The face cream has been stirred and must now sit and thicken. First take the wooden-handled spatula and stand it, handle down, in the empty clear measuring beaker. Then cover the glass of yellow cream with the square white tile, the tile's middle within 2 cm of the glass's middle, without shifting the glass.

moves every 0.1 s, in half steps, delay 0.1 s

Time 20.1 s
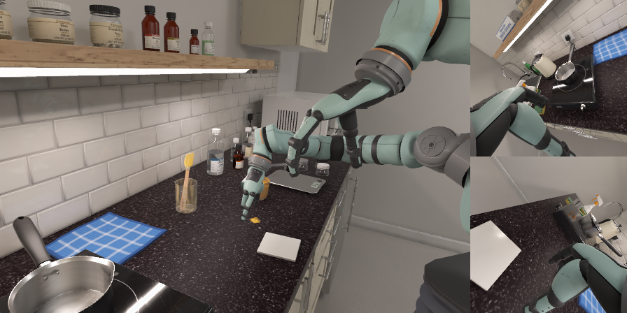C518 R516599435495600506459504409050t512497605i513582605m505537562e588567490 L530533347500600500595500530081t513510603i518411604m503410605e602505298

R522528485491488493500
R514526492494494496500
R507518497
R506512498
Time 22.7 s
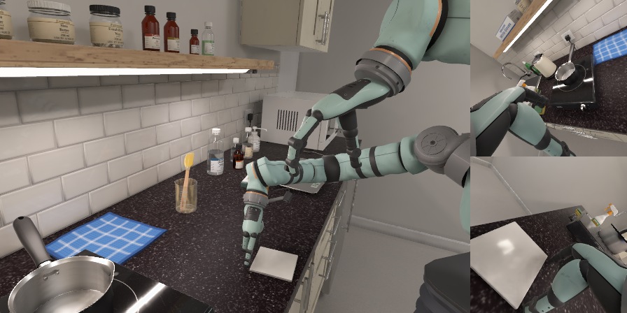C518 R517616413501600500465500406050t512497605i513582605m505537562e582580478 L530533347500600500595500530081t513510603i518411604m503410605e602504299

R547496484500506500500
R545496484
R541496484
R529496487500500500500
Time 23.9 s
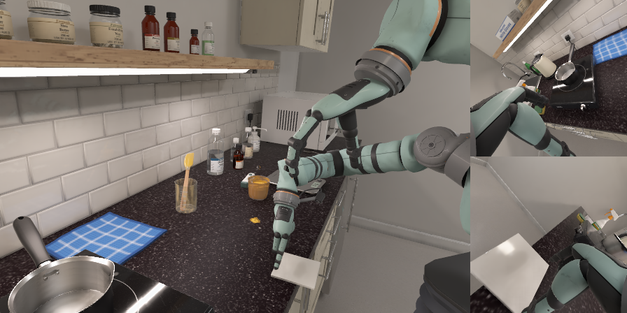C518 R536611406500600500461500408060t512490603i513588604m505537562e588577485 L530533347500600500595500530081t513510603i518411604m503410605e602504299

R563500474
R546504480
R527502487
R514500492
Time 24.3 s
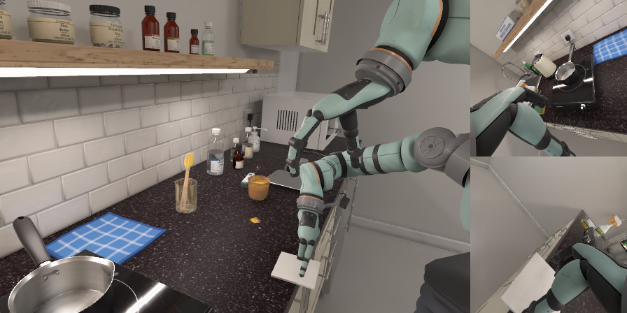C518 R547611401500600499461499408060t512489603i513588604m505537562e590579486 L530533347500600500595500530081t513510603i518411604m503410605e602505299

hold
hold
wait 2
Ri500503499
Rt501495499i501508497m499502509
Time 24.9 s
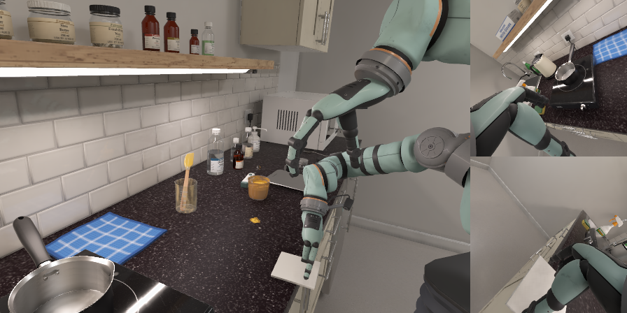C518 R548612401500600499461499408060t512489603i513588604m505537562e590579486 L530533347500600500595500530081t513510603i518411604m503410605e602505299

Rt500488494i503515492m498518527
Rt499484490i504518488m498552533
Rt498485489i504514490m499564520
Rt501490491i503510491m500556500
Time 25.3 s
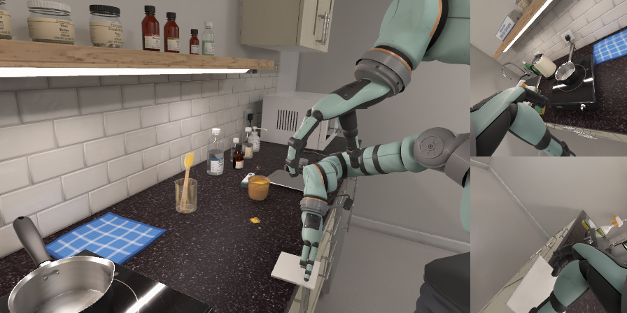C518 R548612401500600499461499408081t512476596i516604596m503568597e590579486 L530533347500600500595500530081t513510603i518411604m503410605e602505299

Ri501504495
hold
Rt500499499
R502500499t500504504i500496504m500495504
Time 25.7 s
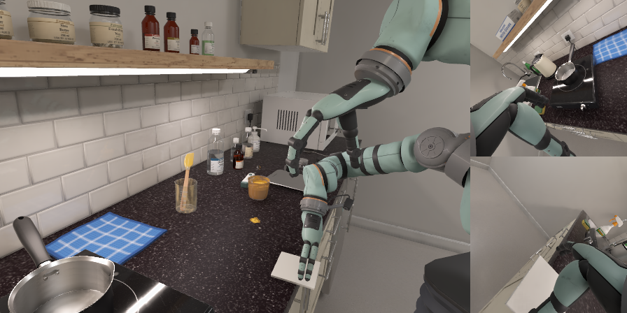C518 R548612401500600499461499408081t513469589i518610590m503610591e590579486 L530533347500600500595500530081t513510603i518411604m503410605e602505299

R502504499m500495504
R504510499i500496504m500495504
R504518499t500503502i500495504m500496503
R502522499
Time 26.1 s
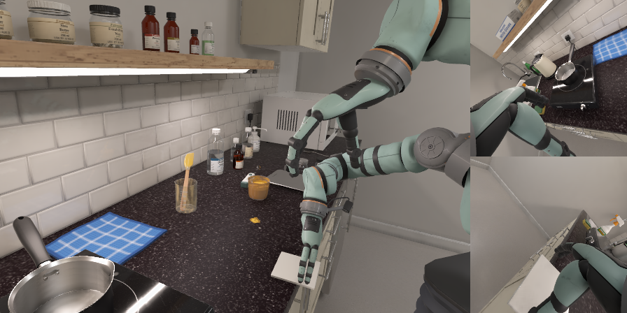C518 R548614401500600499461499408081t513473593i518605594m503605595e591580486 L530533347500600500595500530081t513510603i518411604m503410605e602505299

R501522497499500503500t500502501
R503520497t500502501
R504514499i500497502m500498501
R504506499t500499500i501500500m500500501
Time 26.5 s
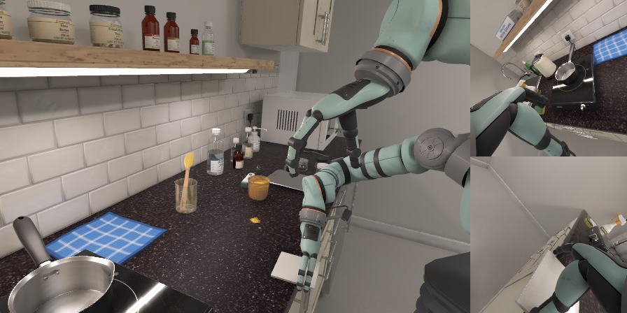C518 R548619400499600498461498408081t513475595i518602596m503603597e593584485 L530533347500600500595500530081t513510603i518411604m503410605e602505299

Rt500499500i500499500
Rt500500501i500501499m500501500
R502496499i500497502m500497502
Rt500506503i500492505m500491505
Rt500512506i500488507m500487507
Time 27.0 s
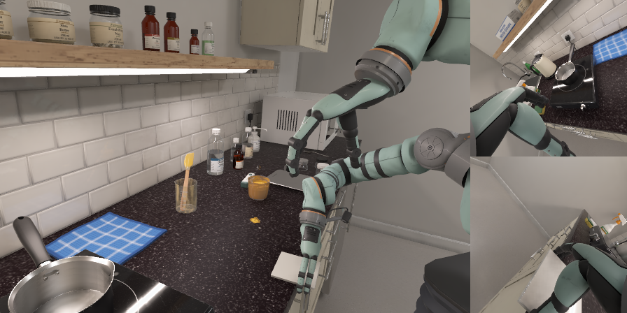C518 R548620400499600499461498408081t513476596i518600598m503601599e593584485 L530533347500600500595500530081t513510603i518411604m503410605e602505299

Rt500512506i500490506m500489505
Rt500504503i500502499m500495503
Rt500499499i500495502m500500499
Rt500505501i499489504m500498500
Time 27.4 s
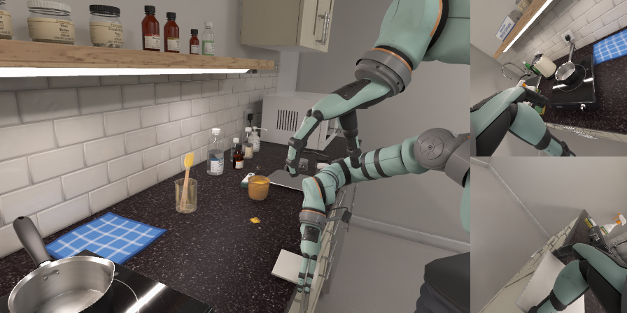C518 R548620400499600499461498408081t513481599i518597601m503592605e593584485 L530533346500600500595500530081t513510603i518411604m503410605e602505299

Rt500513504i499485505m500495501
Rt500515505i499486504m500494501
R502494499t500515505i499484505m500492502
R502490499t500516504
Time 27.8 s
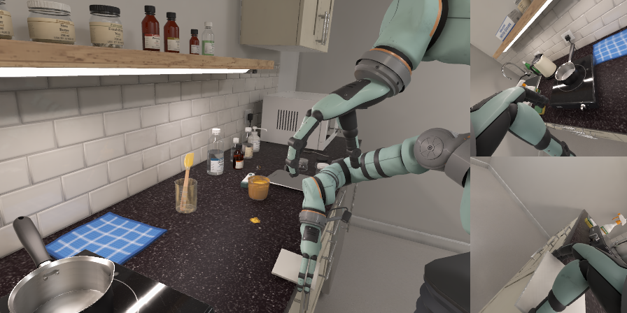C518 R548620400499600498461498408081t513483600i518593602m503590605e593584485 L530533347500600500595500530081t513510603i518411604m503410605e602505299

R501480497t500515504
R503470497t499514504i500482505m500492501
R504460499
R504454500
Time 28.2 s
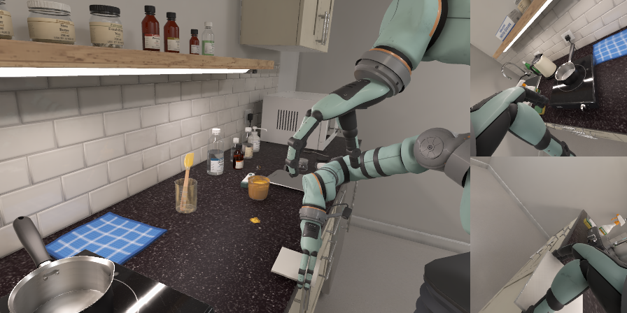C518 R548616400499600498461498408081t514484600i518594602m503591605e591581486 L530533347500600500595500530081t513510603i518411604m503410605e602505299

R502460499
R502474499e493492498
R502484499
Rt498515504i499483505
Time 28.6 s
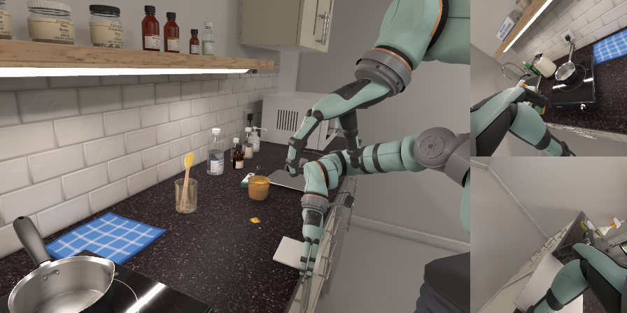C518 R548609400499600499461498408081t514483600i518594602m503590605e590578487 L530533347500600500595500530081t513510603i518411604m503410605e602504299

hold
hold
R502494506500502500500
R499492515500504500500
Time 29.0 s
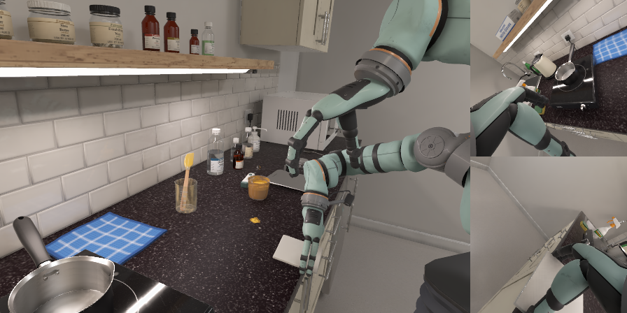C518 R548609401499600498461498408081t514483600i518594602m503590605e590577487 L530533347500600500595500530081t513510603i518411604m503410605e602504299

R496488527500508500500t497514503m501492501
R493486542500514500500
R488482558500518500500
R487478572499522498500e543466539
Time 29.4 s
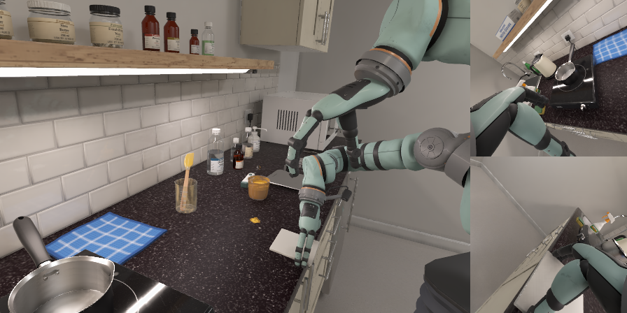C518 R546607408500600498454498411081t513484601i518594602m504591605e595572493 L530533347500600500595500530081t513510603i518411604m503410605e602504299

R486474585497526499500e555464541
R482472593497528499500e556460538
R481472595499530498500e553464531
R481472595500530500500e550472524
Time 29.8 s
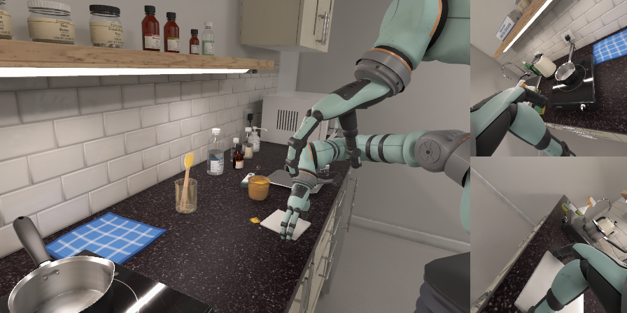C518 R543602425500600496439497421081t513484601i518595602m504591605e605565500 L530533347500600500595500530081t513510603i518411604m503410605e602505299

R481474595500530500500t499512503m500491501e545484517
R481478595499530498500
R481482595499530498500i499481506
R480484593501530497500
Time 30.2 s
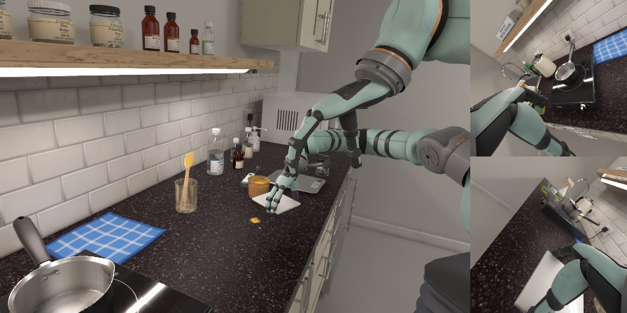C518 R537597449501600494421497439081t513484600i518594602m504591605e618561505 L530533347500600500595500530081t513510603i518411604m503410605e602505298

R481486595501530497500
R480490598500532500500
R480492598500532500500
R482492597499530498500
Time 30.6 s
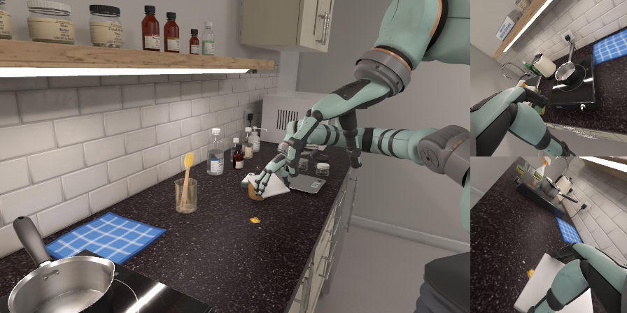C518 R533595468501600493410497456081t513484600i519593603m503591605e622561506 L530533347500600500595500530081t513510603i518411604m503410605e602505298

R483492590499528498500
R486494580500526500500
R489494565500522500500
R492494550502516499500
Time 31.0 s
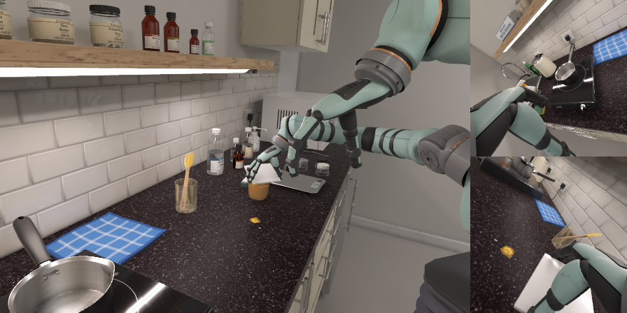C518 R528594488500600491403498476081t513484600i519593603m503591605e623560506 L530533347500600500595500530081t513510603i518411604m503410605e602505298

R494494534502510499500
R498496518500508500500t500512503
R500496506
hold
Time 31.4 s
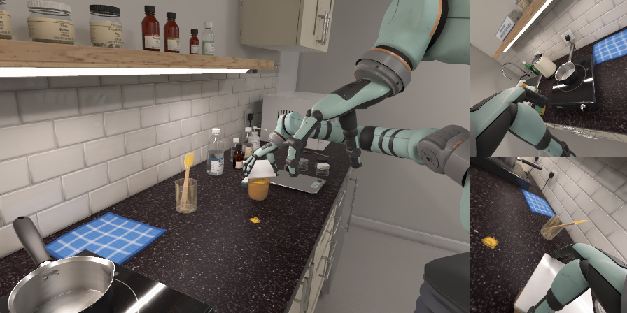C518 R526594496500600490401498485081t513484600i519593603m503591605e622560506 L530533347500600500595500530081t513510603i518411604m503410605e602505298

R504496499502500499500
hold
hold
R504498499496500501500
